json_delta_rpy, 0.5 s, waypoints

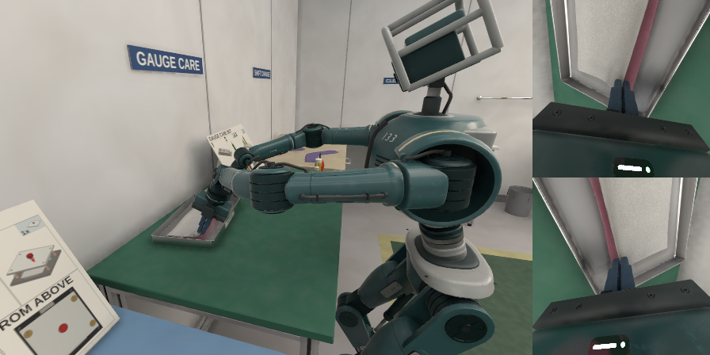R 672 -130 879, 41 6 -91, 90 12 42, 2. L 645 95 882, 43 6 -90, -89 -12 -43, 2. Base. Camera 227 753 1324, 27 -90 -33, -96 -29 -1

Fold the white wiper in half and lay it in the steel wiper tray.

{"right": {"position": {"x": -0.5, "y": -0.1, "z": 0.4}, "rotation": {"roll": -0.1, "pitch": -0.1, "yaw": 0.0}, "grip": 0.17}, "left": {"position": {"x": 0.6, "y": 0.3, "z": -0.3}, "rotation": {"roll": 0.4, "pitch": 0.4, "yaw": 0.5}, "grip": 0.17}, "base": {"forward": 0.0, "left": -0.2, "turn_left": 0.0}}
